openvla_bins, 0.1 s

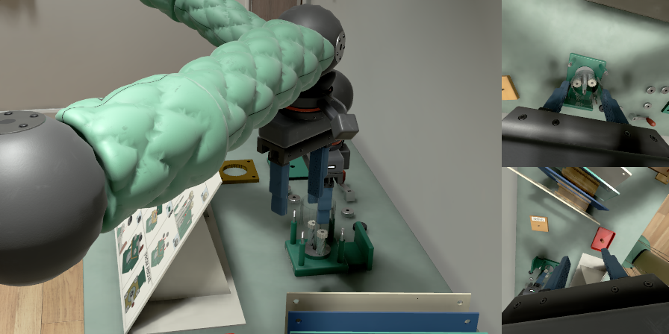R 61 37 1079, -3 88 47, -72 31 -63, 58. L 117 68 1452, -2 89 46, -16 -46 87, 60. Camera 845, 2 -89 -46

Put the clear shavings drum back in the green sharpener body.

128 128 128 128 128 128 136 128 130 129 128 128 128 125
